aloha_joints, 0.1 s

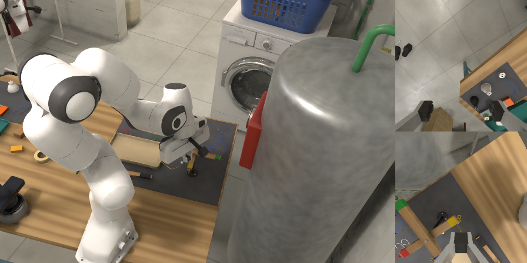R joints -39 -26 13 170 -18 38 -74, 317 -532 180, -16 -25 -96, -88 48 2, 0. L joints -64 67 85 96 -69 79 -188, 722 419 227, 6 -2 -100, -62 -79 -2, 80. Camera -525 -775 1218, 68 17 -72, 32 -95 7
[-1.125, 1.177, 1.479, 1.684, -1.196, 1.382, -3.289, 1.00, -0.689, -0.455, 0.232, 2.972, -0.320, 0.663, -1.298, 0.00]

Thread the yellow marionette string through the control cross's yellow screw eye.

[-1.125, 1.177, 1.479, 1.684, -1.196, 1.382, -3.289, 1.00, -0.689, -0.455, 0.232, 2.972, -0.320, 0.663, -1.298, 0.00]
